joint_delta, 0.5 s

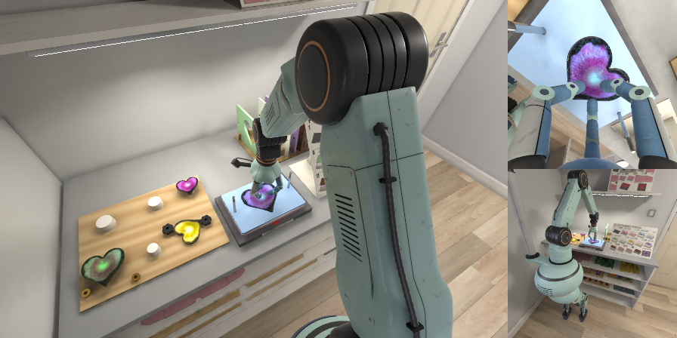R joints 10 27 110 4 35 54, 463 -74 947, 5 1 -100, 40 -92 1, 27, tips 0 -21 146, 19 11 145, -19 11 145. Torso joints 308. Base. Head -27 46. Camera 39 175 1561, 62 -31 -72, -45 -89 0

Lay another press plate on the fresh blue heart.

R499490513499494501501t500499501i500500501m500500501 B560478500 E500501
